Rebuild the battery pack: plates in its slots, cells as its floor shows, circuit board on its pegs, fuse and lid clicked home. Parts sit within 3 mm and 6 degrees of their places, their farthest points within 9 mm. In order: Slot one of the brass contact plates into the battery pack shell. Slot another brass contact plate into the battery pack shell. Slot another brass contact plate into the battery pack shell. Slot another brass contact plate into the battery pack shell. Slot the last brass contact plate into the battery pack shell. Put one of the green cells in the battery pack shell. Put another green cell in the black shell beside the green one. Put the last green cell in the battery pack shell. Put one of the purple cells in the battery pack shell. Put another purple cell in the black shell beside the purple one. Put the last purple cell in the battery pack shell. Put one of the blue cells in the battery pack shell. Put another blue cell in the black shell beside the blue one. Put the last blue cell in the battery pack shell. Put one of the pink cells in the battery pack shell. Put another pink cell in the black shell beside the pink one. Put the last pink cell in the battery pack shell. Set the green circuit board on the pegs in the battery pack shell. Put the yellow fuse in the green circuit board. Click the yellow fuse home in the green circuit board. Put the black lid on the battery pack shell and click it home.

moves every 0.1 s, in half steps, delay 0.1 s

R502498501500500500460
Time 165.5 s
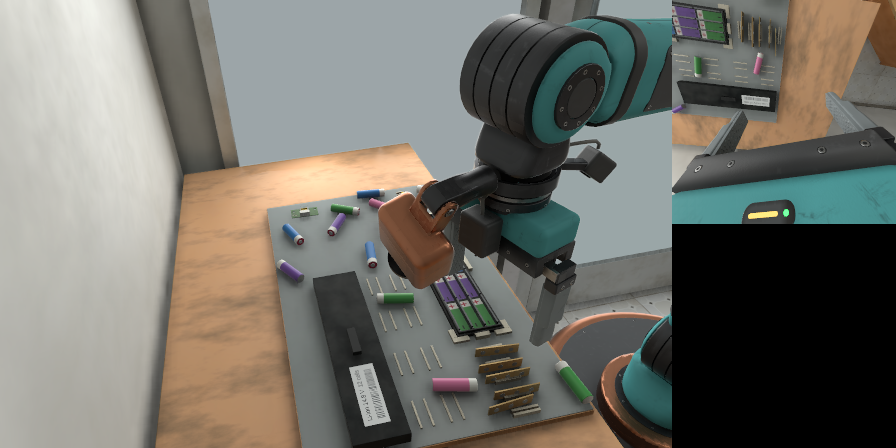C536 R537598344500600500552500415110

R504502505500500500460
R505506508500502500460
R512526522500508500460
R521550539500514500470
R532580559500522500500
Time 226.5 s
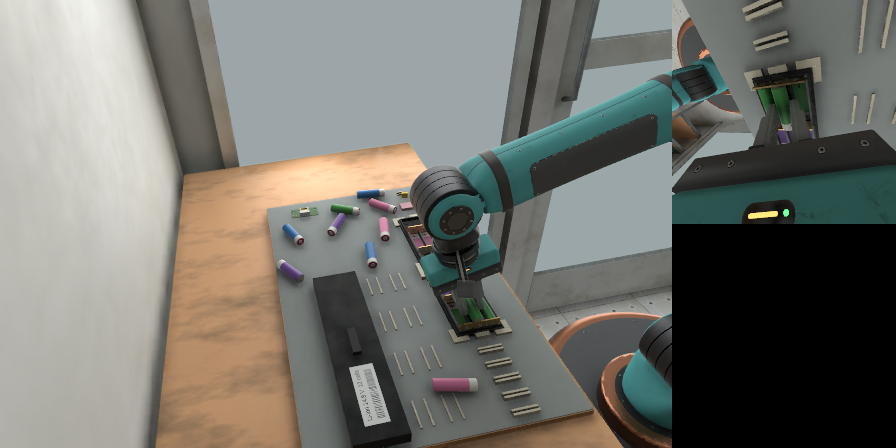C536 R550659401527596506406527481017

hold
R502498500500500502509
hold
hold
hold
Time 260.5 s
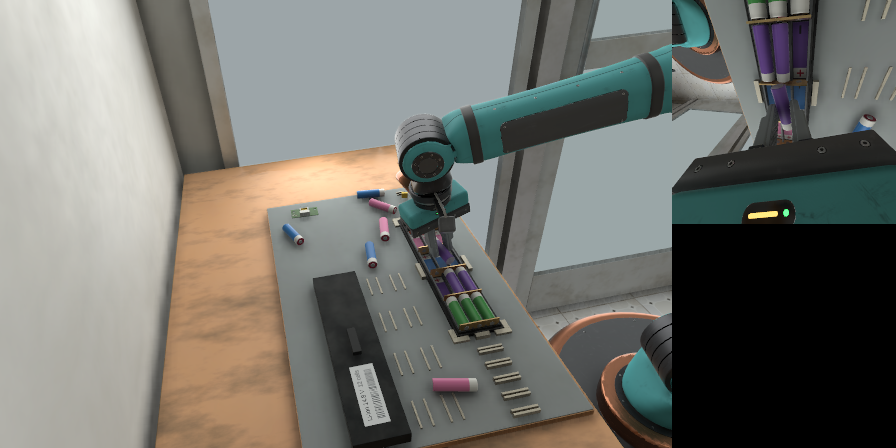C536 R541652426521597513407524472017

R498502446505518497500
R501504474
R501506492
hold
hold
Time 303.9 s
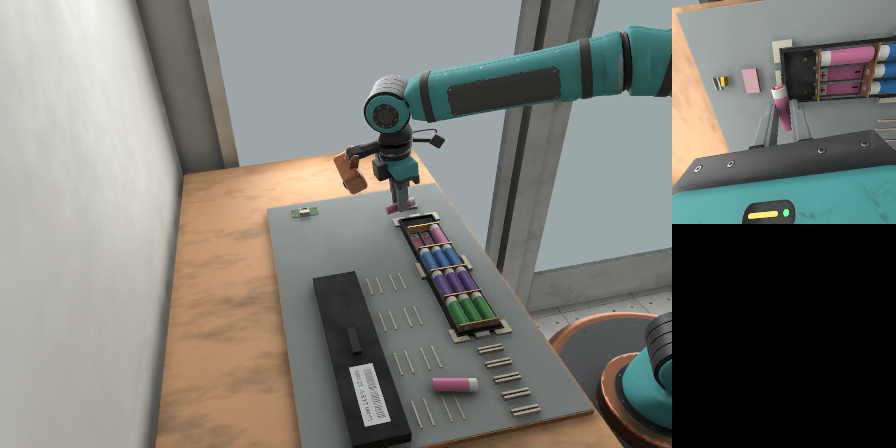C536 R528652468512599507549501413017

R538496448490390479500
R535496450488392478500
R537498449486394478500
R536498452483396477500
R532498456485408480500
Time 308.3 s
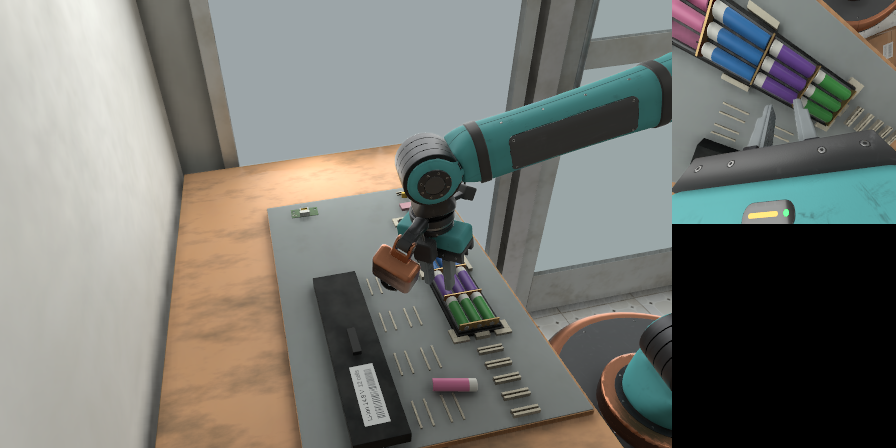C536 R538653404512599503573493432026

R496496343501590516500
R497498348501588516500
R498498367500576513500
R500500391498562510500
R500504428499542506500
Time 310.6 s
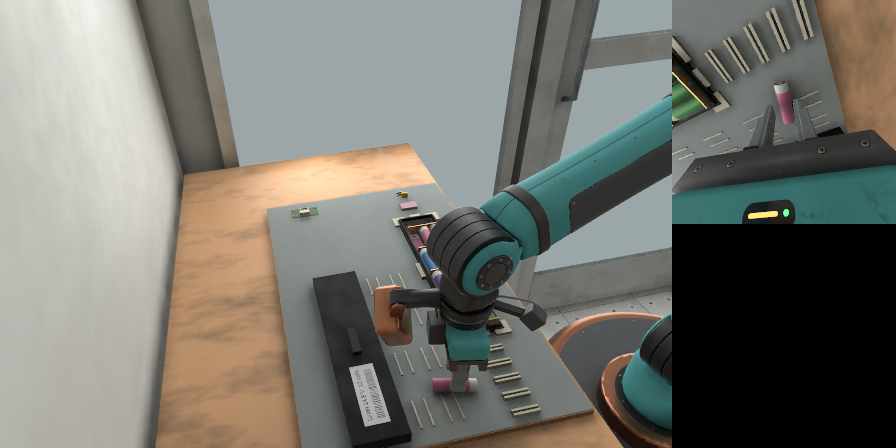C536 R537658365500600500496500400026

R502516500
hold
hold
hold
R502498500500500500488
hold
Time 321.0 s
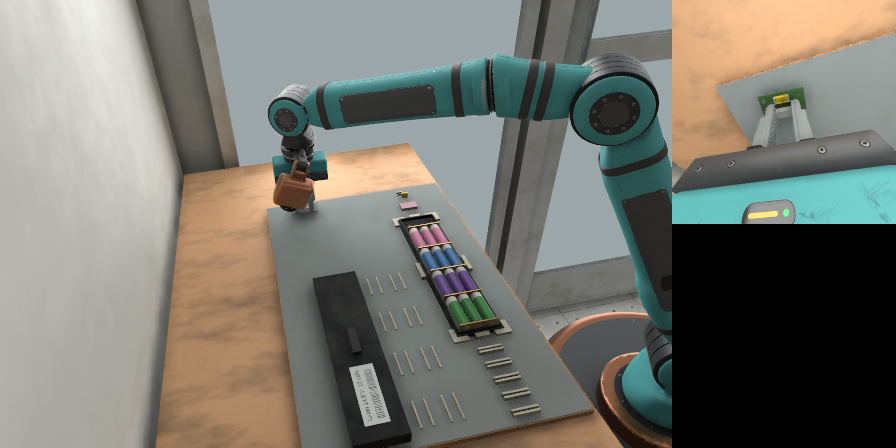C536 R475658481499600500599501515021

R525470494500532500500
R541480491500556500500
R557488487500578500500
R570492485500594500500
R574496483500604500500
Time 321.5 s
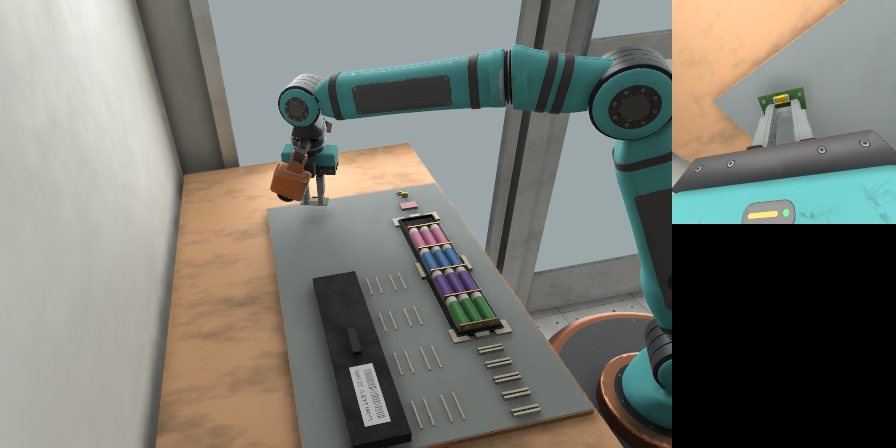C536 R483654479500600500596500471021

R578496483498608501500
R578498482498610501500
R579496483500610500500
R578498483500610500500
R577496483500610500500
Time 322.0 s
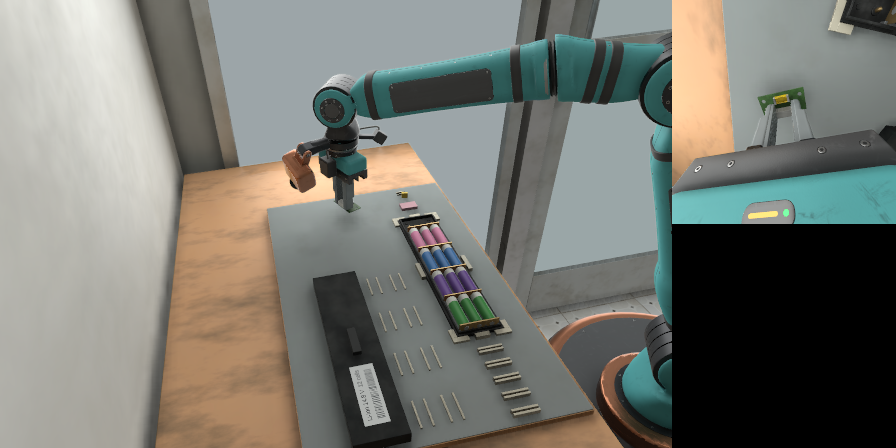C536 R500654476499600500542500409021

R578496483500610500500
R577496481498610499500
R578498481498610500500
R579498482500610498500
R578496482500610498500
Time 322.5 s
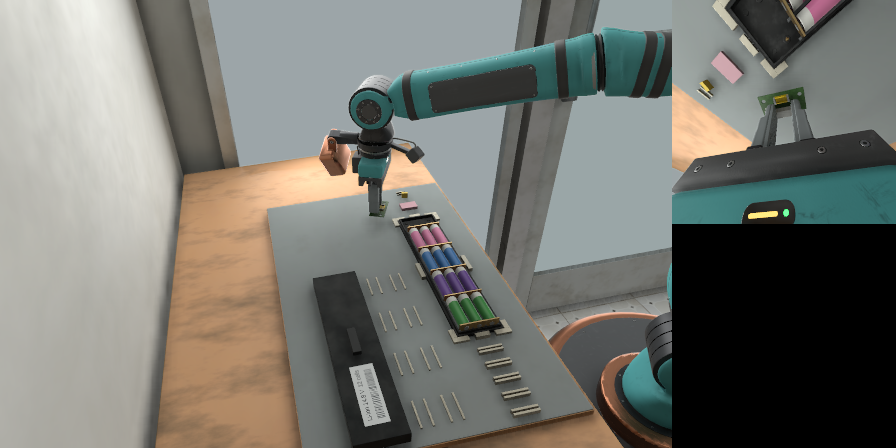C536 R517654472499600499460499408021

R578496483499608498500
R574496485500606500500
R571498485500600500500
R560500488501584498500
R544504490501560498500
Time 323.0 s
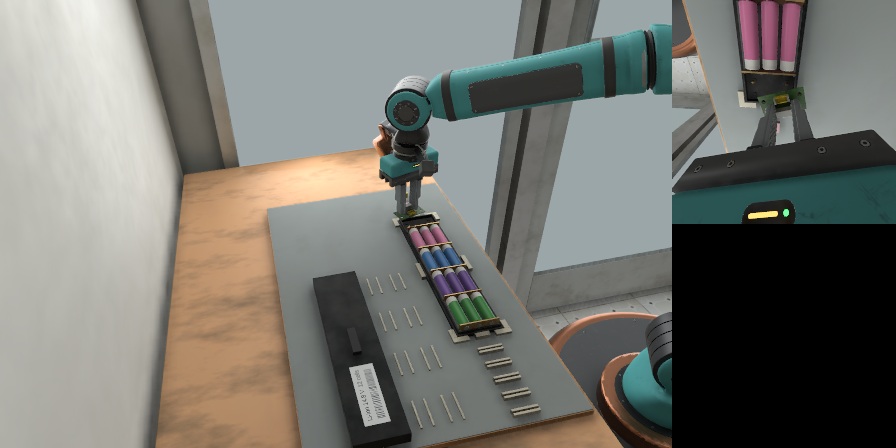C536 R533654468499600500407499464021

R526510493501536498500
R514516496500518500500
R507516497
R504512499
hold
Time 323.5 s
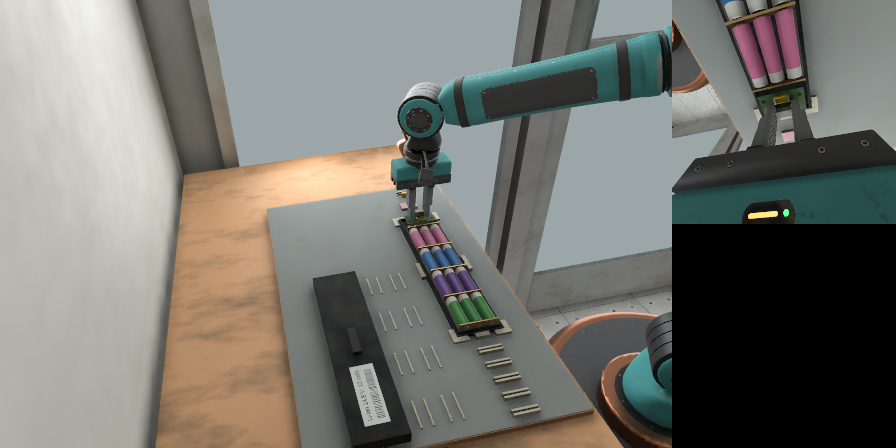C536 R536657468500600500402500480021

R502502500
hold
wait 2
R502500498
R500502498
R500506498
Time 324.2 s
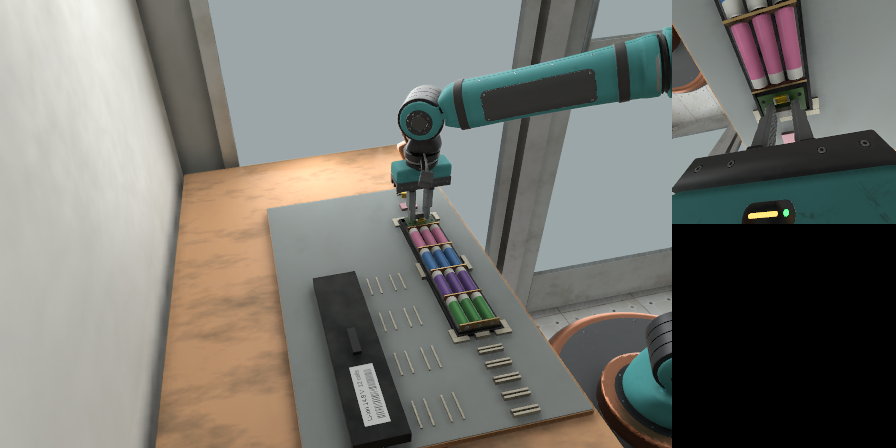C536 R536658468500600500402500480021

R502508498
R502510498
R502510500
R502510500
R502512500500500500500
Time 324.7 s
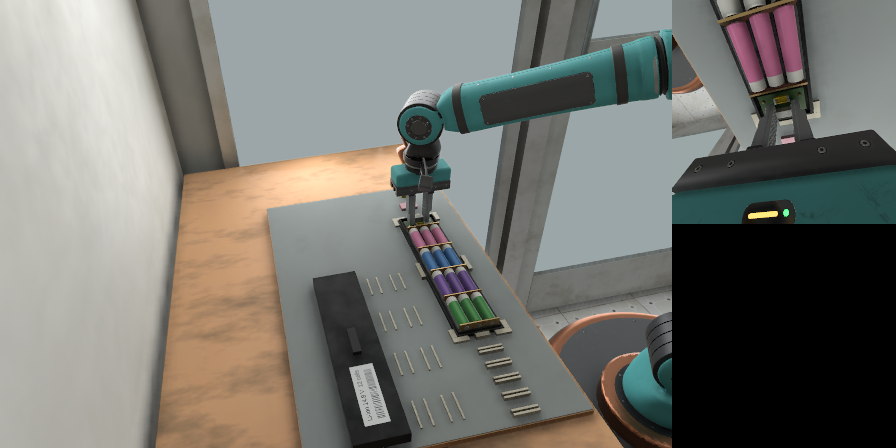C536 R536661468500600500402500480021

R502512498
R502516498
R502520498
R502498500
hold
hold
R502498498
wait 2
R502498498500500500510
R502498498500500500505
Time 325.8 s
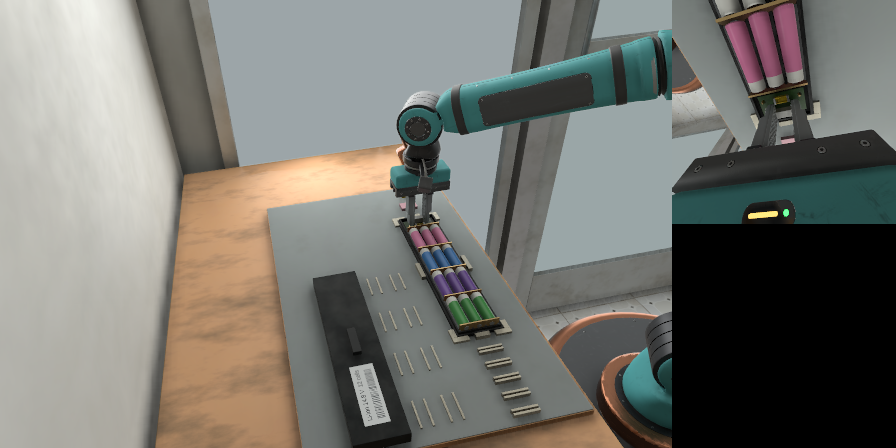C536 R536661468500600500402500480030

hold
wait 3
R502492500
R502484500
R504474501
R503466505
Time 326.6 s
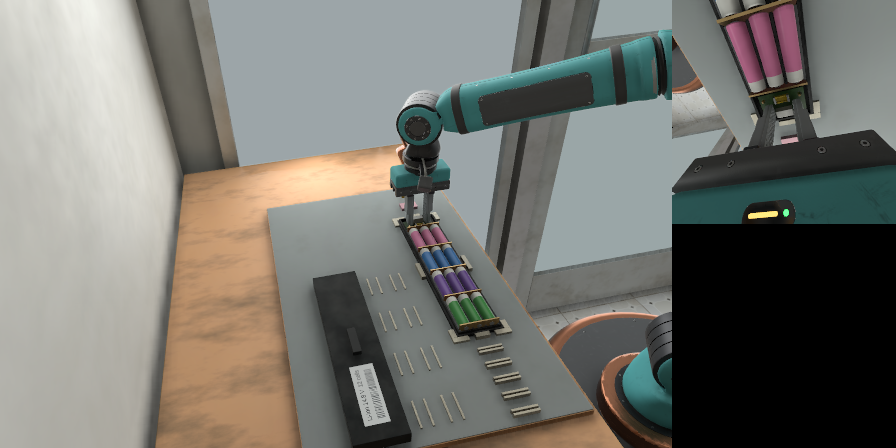C536 R536660468500600500402500480026

R500466520500504500500
R495470542500510500500
R489480573500516500500
R486488599500522500500
R485496609500522500500
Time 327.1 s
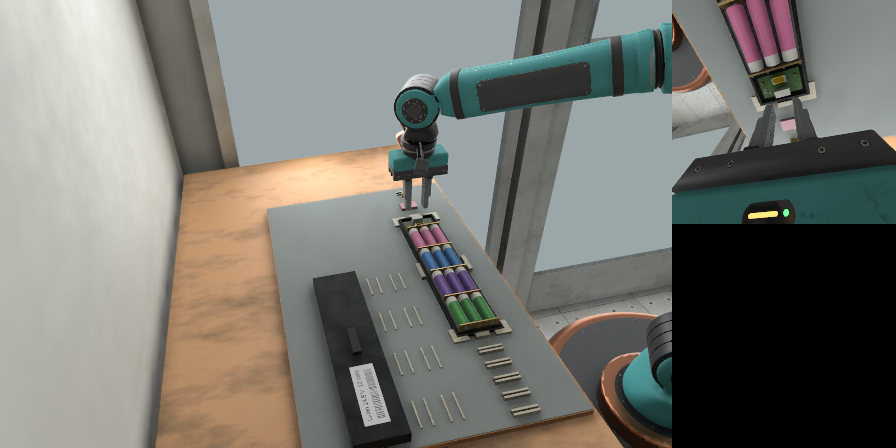C536 R534654476500600500401500486026

R487498603500522500500
R491500578500516500500
R495502550500510500500
R499504522
R502506508502502502500
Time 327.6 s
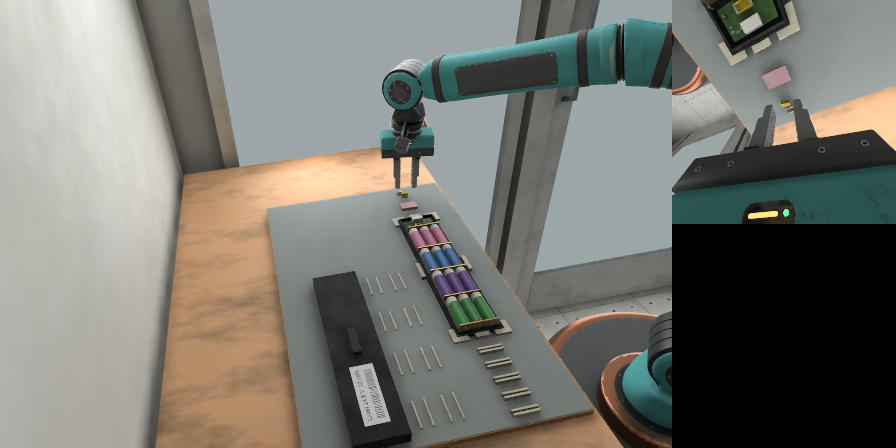C536 R531654494500600499400500499026

R502506500
R502506498
hold
hold
hold
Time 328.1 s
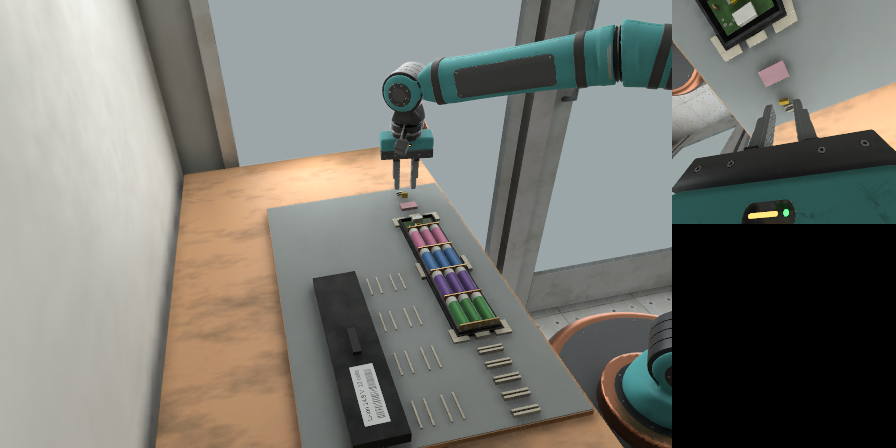C536 R531656495500600500400500500026

R502502498500504500500
R502508498500506500500
R502516498500508498500
R502520498
R502518498500504500500
R504514498
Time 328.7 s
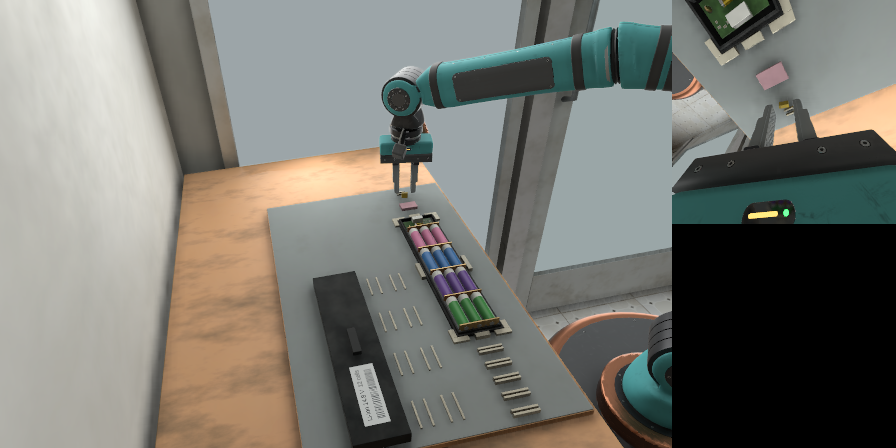C536 R531659495501600500400501504026

R504508498
hold
R502500500
hold
hold
R502496500500500500474
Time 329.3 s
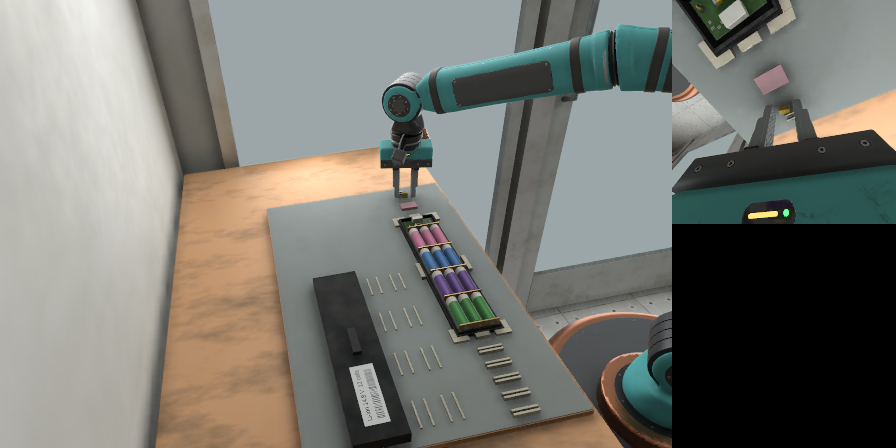C536 R531661494500600500400500504026

hold
hold
hold
R502494500
R502490500
R502480500
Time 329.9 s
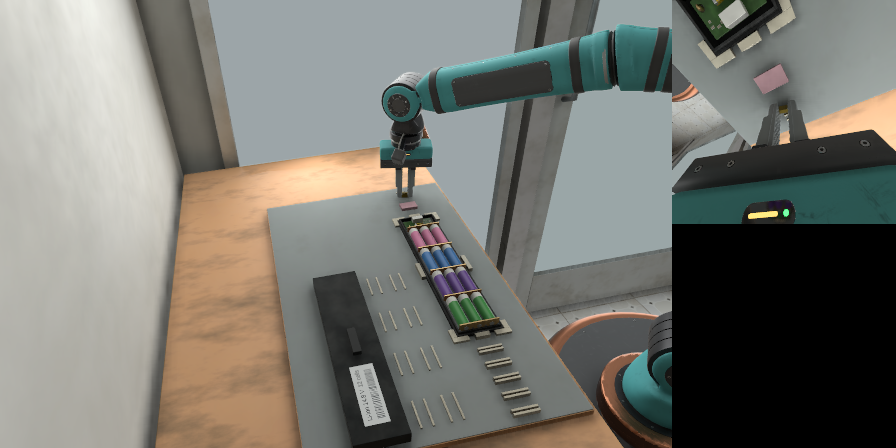C536 R531661495500600500400500504013

R502470498
R504464494500498500500
R505464486500496500500
R509470466500492500500
R514480436500486500500
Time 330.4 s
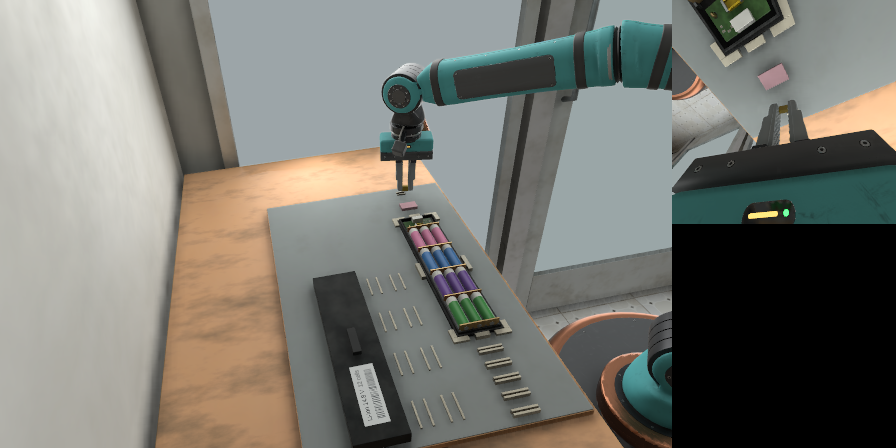C536 R532655493500600500400500503013

R518490406500480500500
R522496382500474500500
R522498383500474500500
R520496397500476502500
R515496427498484502500
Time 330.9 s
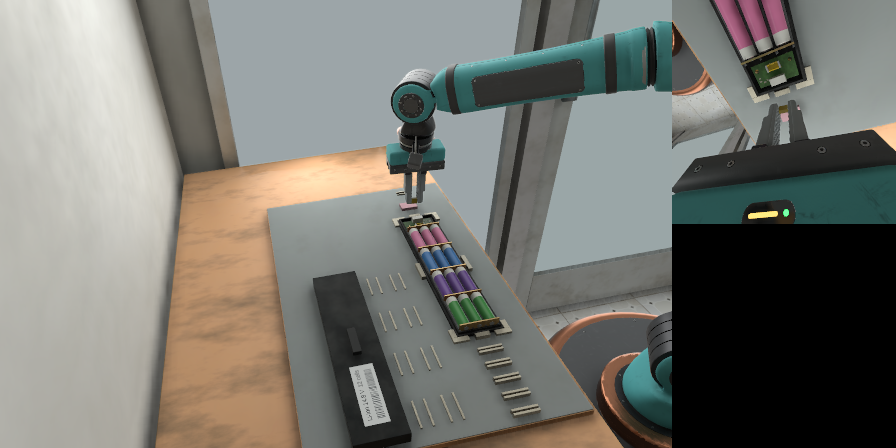C536 R535653472501600501401501486013

R511498457
R505500481498496500500
R503502493
hold
R502502498
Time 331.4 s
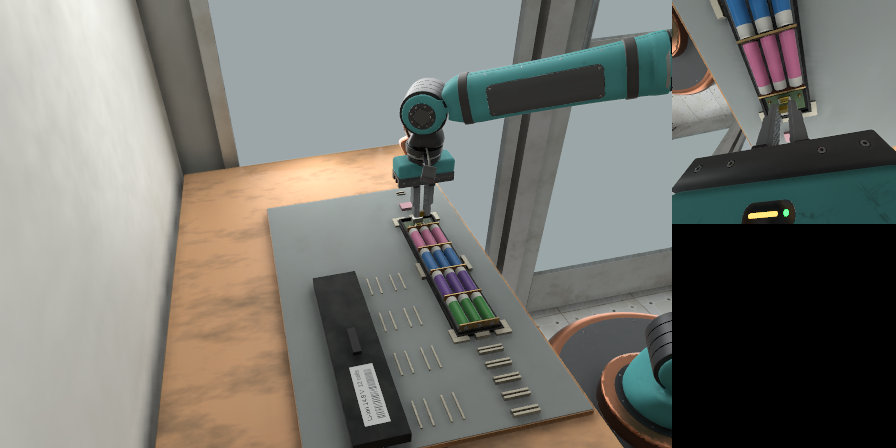C536 R537654464500600500402500480013

hold
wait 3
R502498498
R502500498500498502500
R502504498
R502508498
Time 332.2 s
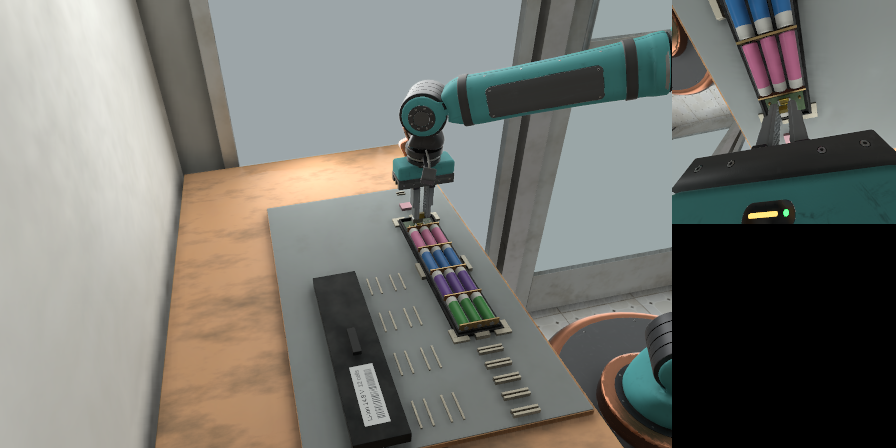C536 R537654464500600500402500480013

R502510498
R502510498
R502510500
R502510500
R502510500
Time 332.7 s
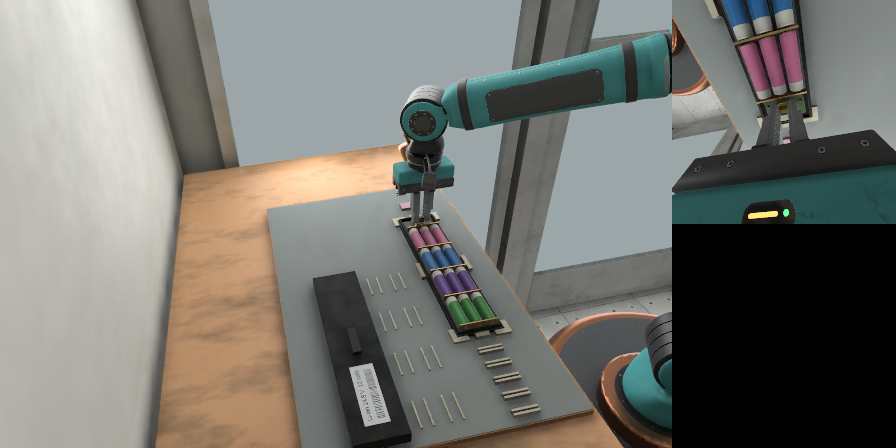C536 R536657464500600499402500479013

R502508498
R502508498502500500500
R502510498
R502512498
R502516498
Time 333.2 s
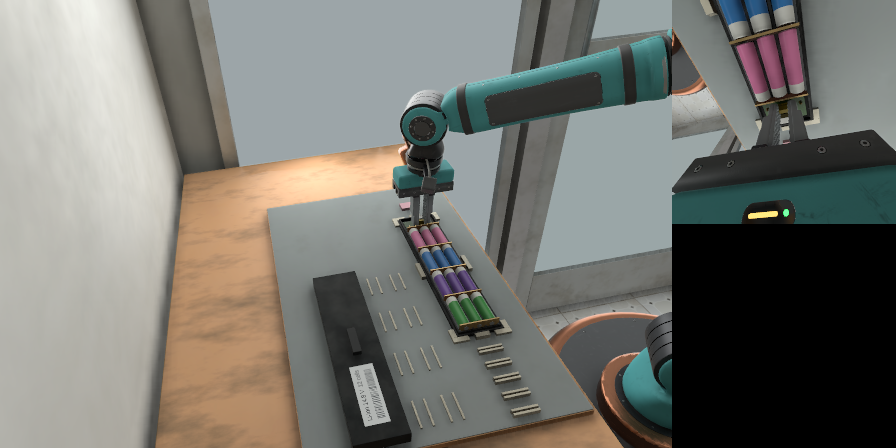C536 R536659464499600501402500480013

hold
R502498500
hold
hold
hold
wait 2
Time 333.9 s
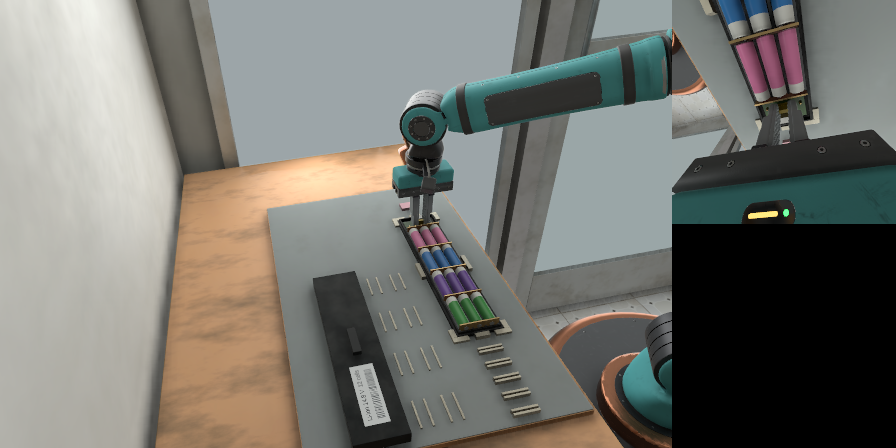C536 R536659464500600500402500480013

R504498499500500500510
R504498499500500500507
hold
hold
R502494498
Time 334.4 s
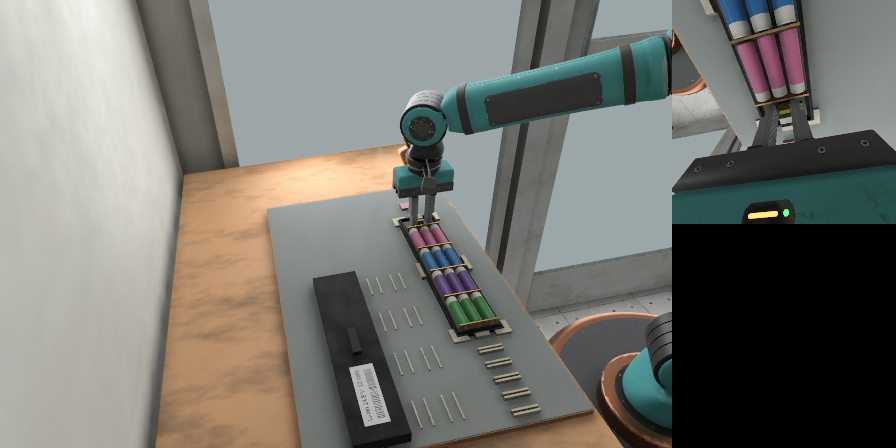C536 R537659464500600500402500480020

R502484498
R502478498498500500500
hold
hold
hold
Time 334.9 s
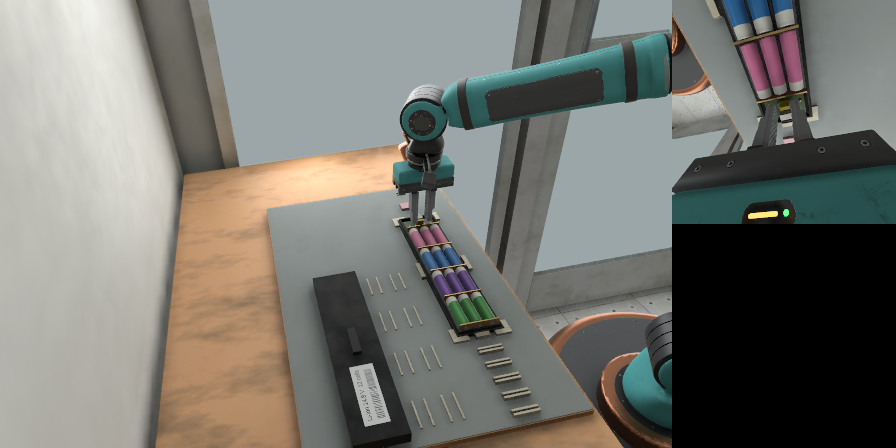C536 R537656464500600499402500480020

R502498500500500500480
hold
hold
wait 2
R502504498
R502514498
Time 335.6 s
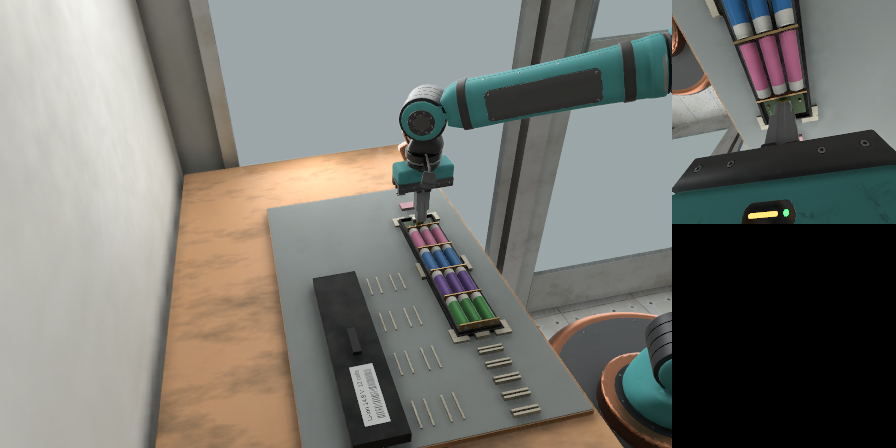C536 R536656464500600499402500479000

R502522498
R502528498
R502534500
R502540500
R502540498
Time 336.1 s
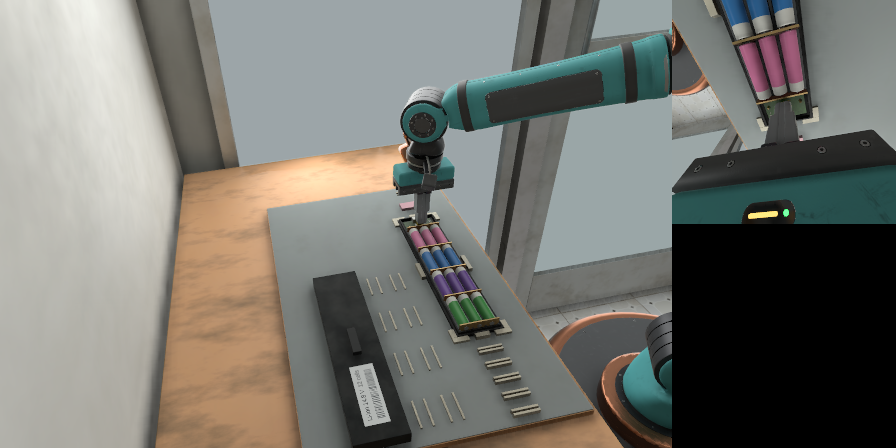C536 R537657464499600500402499480000

hold
R502530498
R502520498
R502508500
R502496500
R502492500
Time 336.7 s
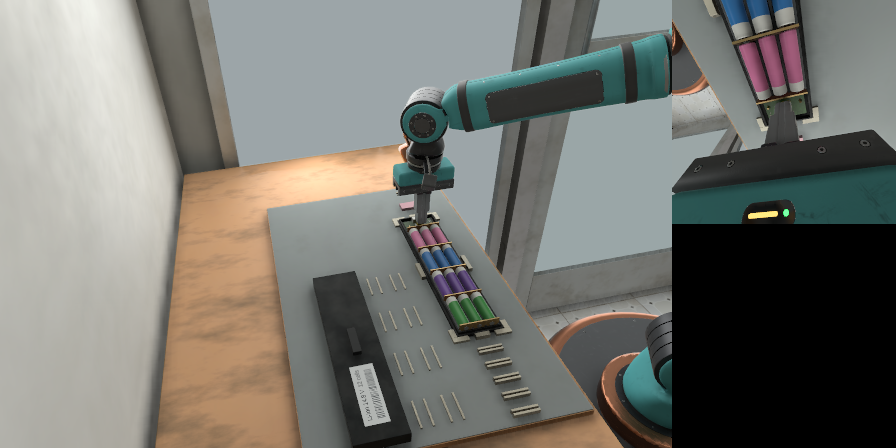C536 R537657464500600500402500480000

R502492498
hold
hold
hold
R502490498500500500527
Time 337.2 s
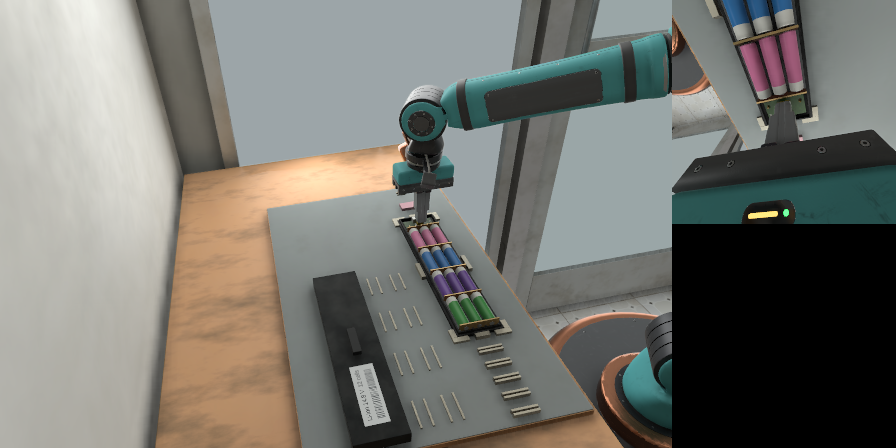C536 R537657463500600499402500480000

R499484496
R492476478
R483474455
R466476419
R453482392
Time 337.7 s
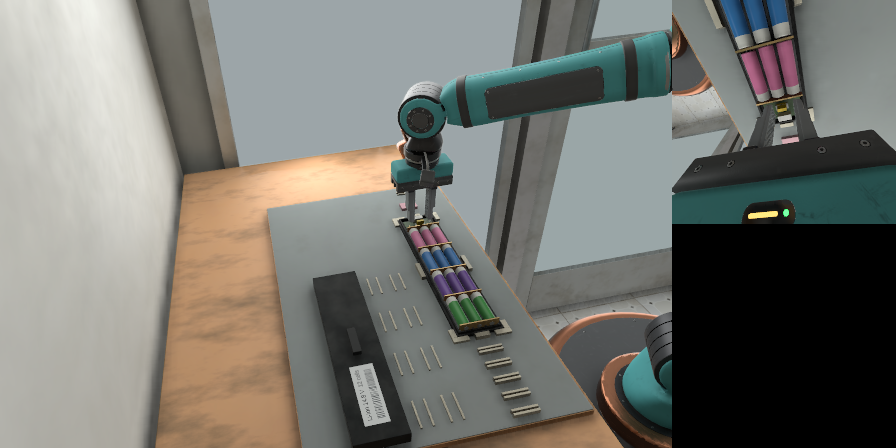C536 R534653459500600500402500480027

R442490367
R438494356
R436496350
R434498347
R434498347
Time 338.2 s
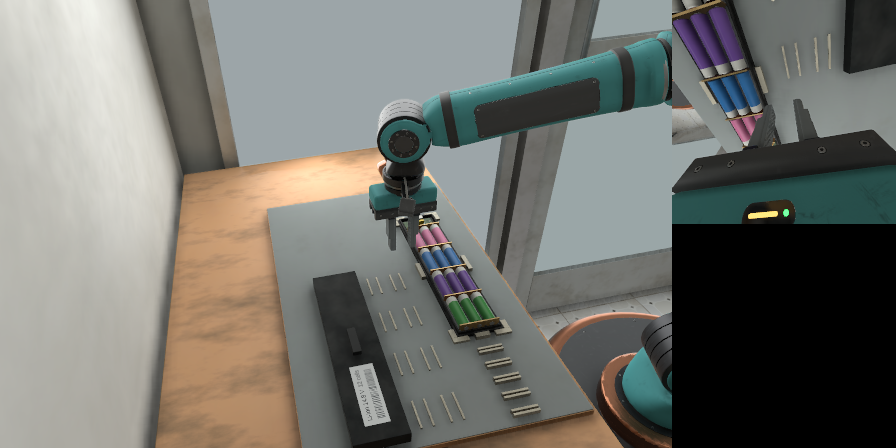C536 R521651429501600500402501480027

R434498347
R435498350
R437496352
R444498368
R454500390
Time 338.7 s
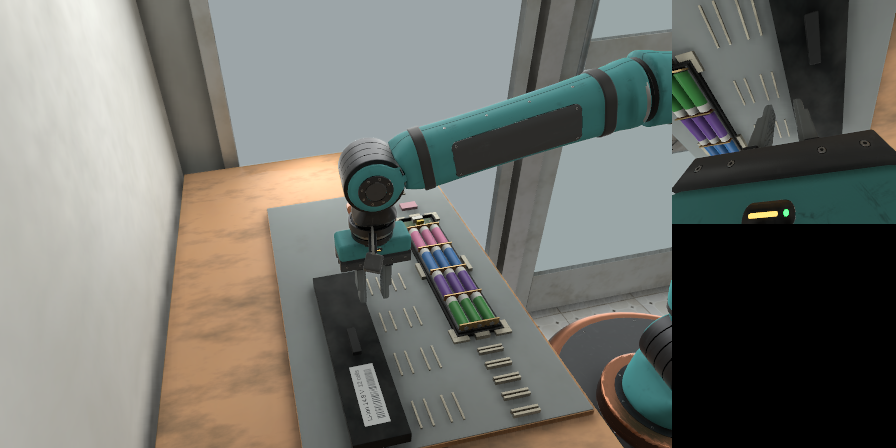C536 R506651396501600500402501480027

R468502426
R482504457
R493504482
R499504494
R502502498
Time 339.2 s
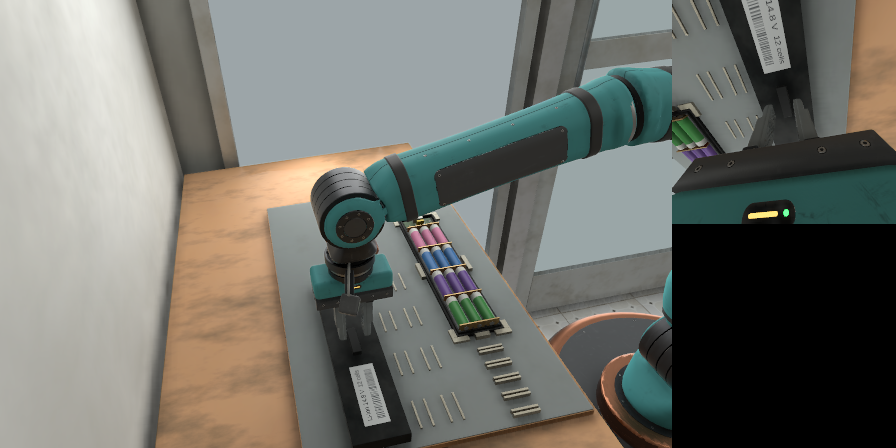C536 R500652383500600500402500479027

hold
hold
hold
R502502500
R502506500502500502500
R502514500
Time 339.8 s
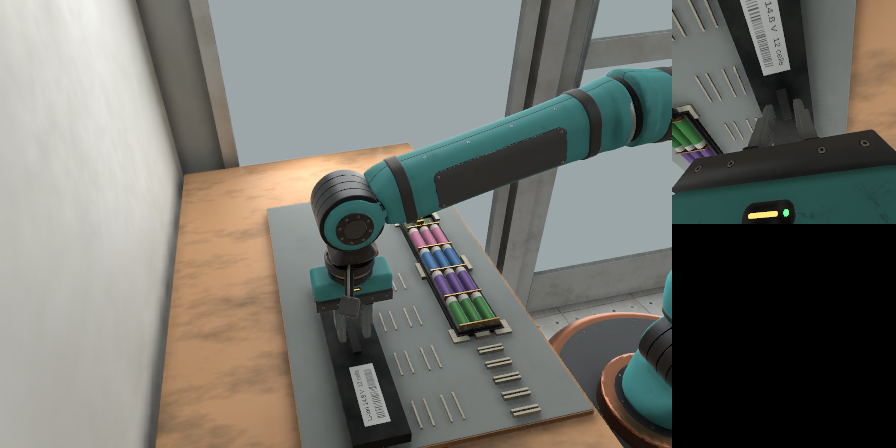C536 R500653383500600499402500480027

R502518498
R502516498
R502512498
R502506500
hold
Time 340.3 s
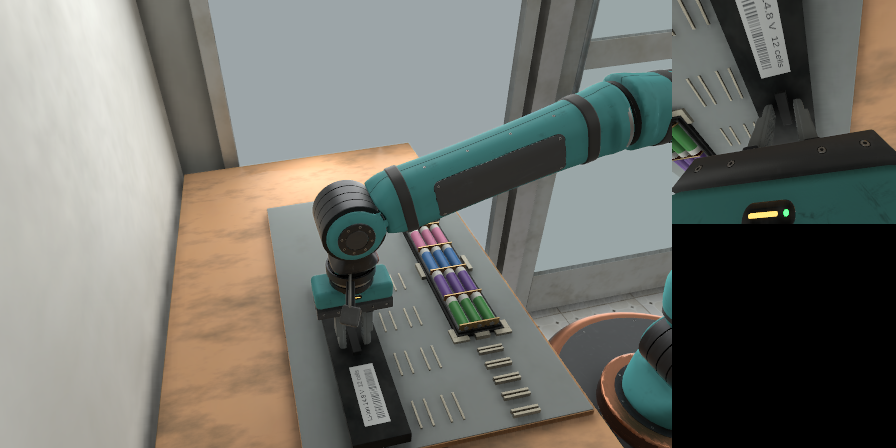C536 R500657383499600500402499479027

hold
hold
R504496499500502500473
hold
hold
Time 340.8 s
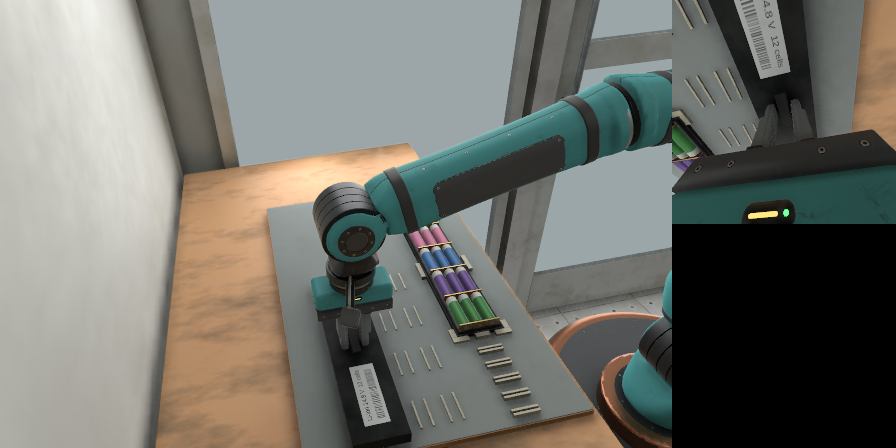C536 R500657383500600500402500480013

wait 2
R502490500
R502482500
R502470500
R502462500
R507456504
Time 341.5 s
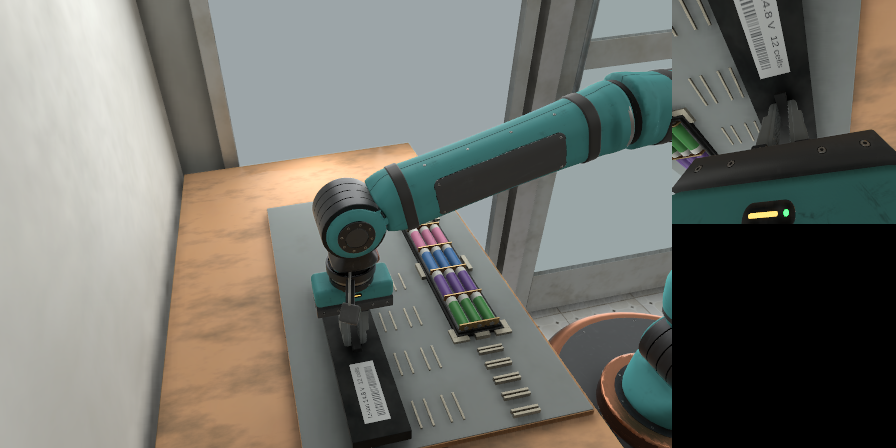C536 R500654383500600500402500480013

R514458513
R532470533
R550482555500500498500
R572490580
R587494595500498498500
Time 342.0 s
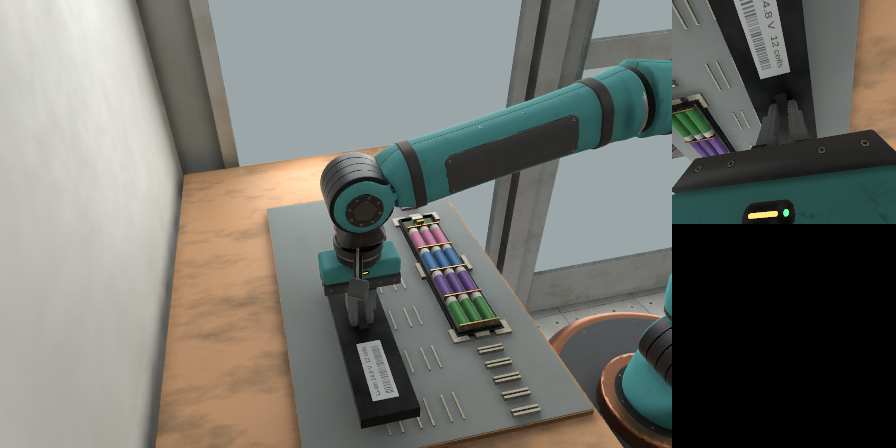C536 R506648390500600500402500480013

R595496607500500498500
R598496608501500496500
R598496608
R596498608501500496500
R593498603
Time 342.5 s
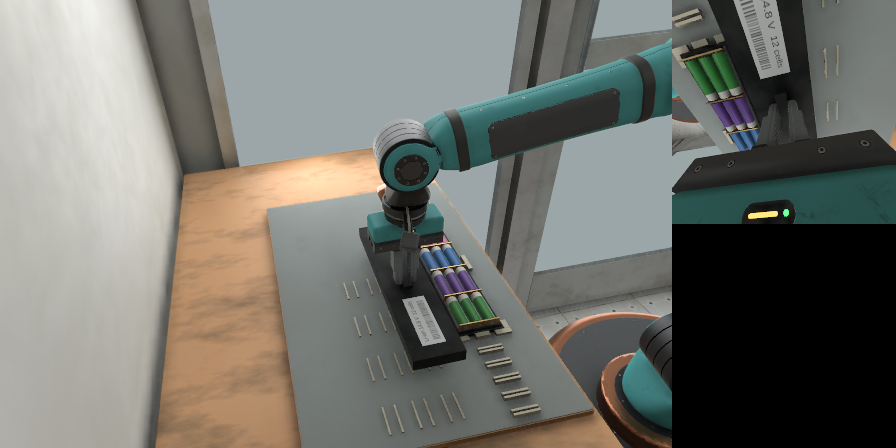C536 R527648413502600499402502480013

R584498595503500496500
R566498573
R547502551
R527508528500500498500
R514512513
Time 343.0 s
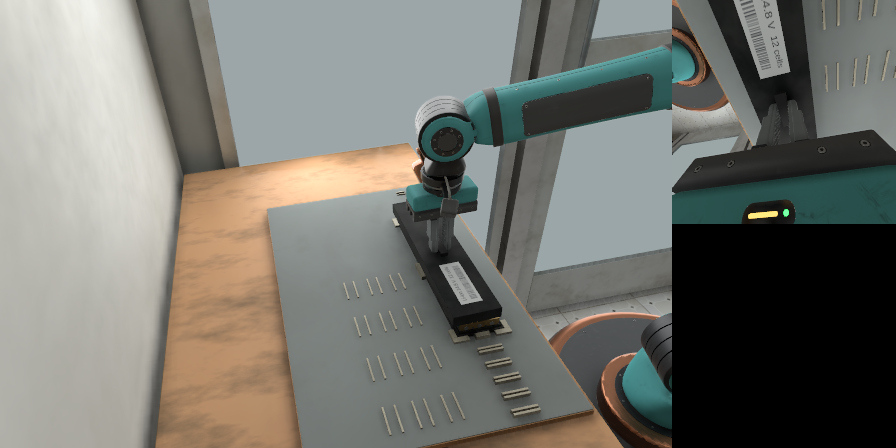C536 R542649430504600500402504480013

R505510503
R502508500
hold
hold
R502498498
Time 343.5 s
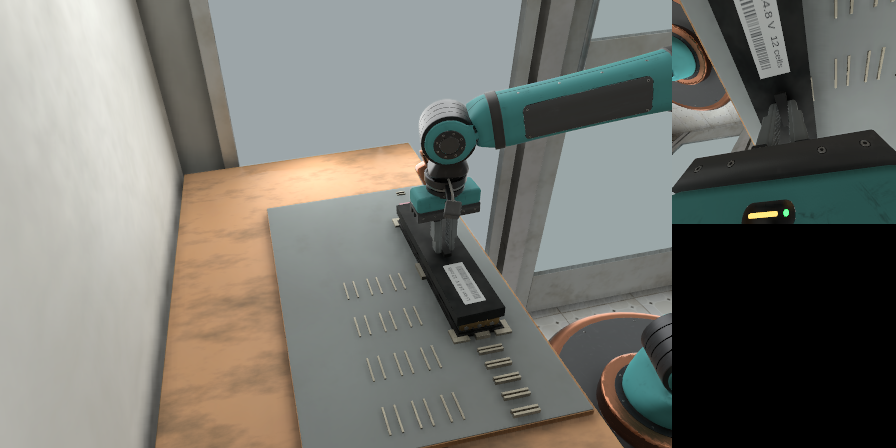C536 R543651432504600500402504480013

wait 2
R502506498
R500516498500498500500
R500520498
R500516500
R502508498
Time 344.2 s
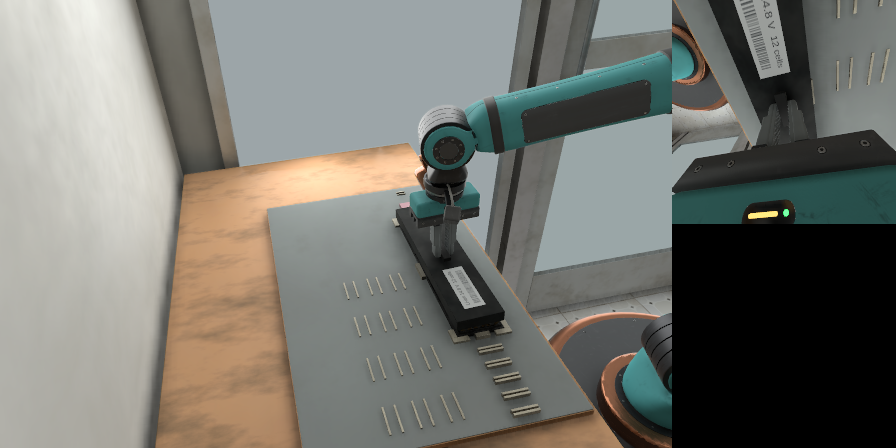C536 R542654431505600500402504480013

R503504497
R505502495502500502500
R505502495
R507502497
R506502499
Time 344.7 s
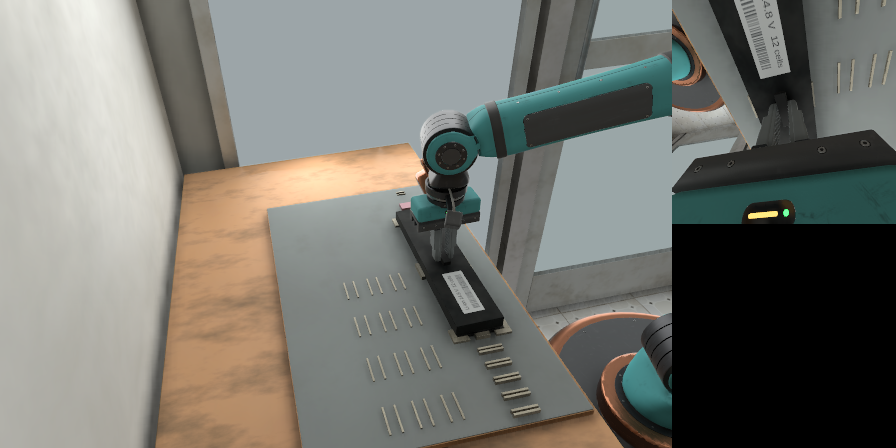C536 R543655431503600500402503480013

R508502500
R508502500
R508502502500500502500
R506504501499500504500
R504504501499500506500
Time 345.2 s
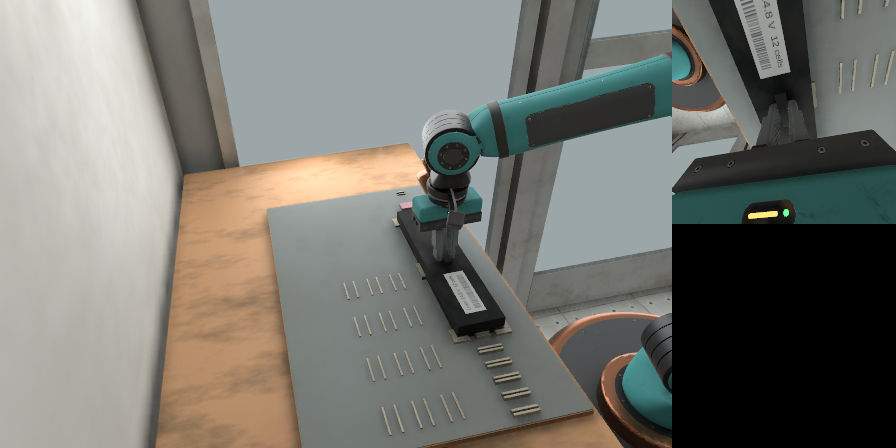C536 R543655431502600500402502480013

R502502500
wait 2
R502506498
R502510498
R502518498
R502528498
R502534498
R504538499
